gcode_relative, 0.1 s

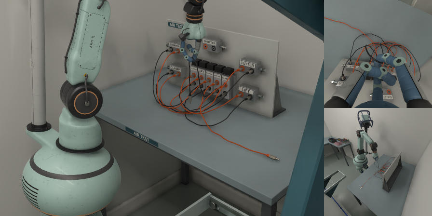R 416 -83 282, 2 10 -99, 23 97 10, 10, tips 0 27 98, 6 1 144, -5 1 144. Base. Camera -644 -1115 778, 59 68 -43, 74 -67 -4

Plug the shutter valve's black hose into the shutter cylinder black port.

G91 G1 X-8.7 Y7.2 Z-3.1 A0.0 B0.0 C1.9 S0.0
M100 (thumb) 0.0 -0.3 -1.7
